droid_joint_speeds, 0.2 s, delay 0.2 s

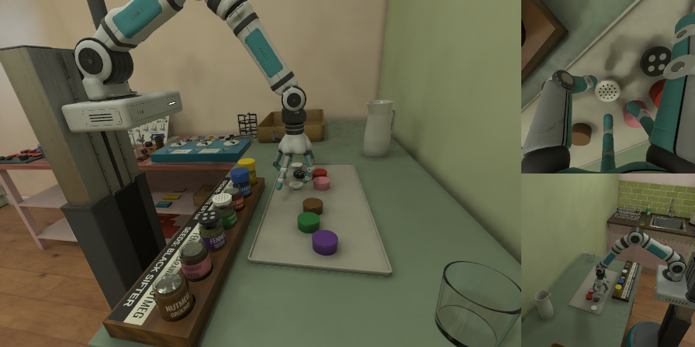R joints -5 54 95 0 31 9, 610 46 52, 0 0 -100, 100 -9 0, 64, tips 0 -40 147, 113 -36 129, 23 33 147, -23 32 147, -113 -37 129. Torso joints 871. Base. Camera 646 -690 390, -19 90 -40, 98 17 -9

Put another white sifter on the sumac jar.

[0.00, 0.12, -0.06, 0.00, -0.06, 0.00, 0.72, 0.000, 0.022, 0.000, 0.000, 0.000, 0.000, -0.015, -0.020, 0.000, 0.011, -0.014, 0.000, 0.000, 0.000, 0.000, 0.000, 0.000, 0.000, 0.00]
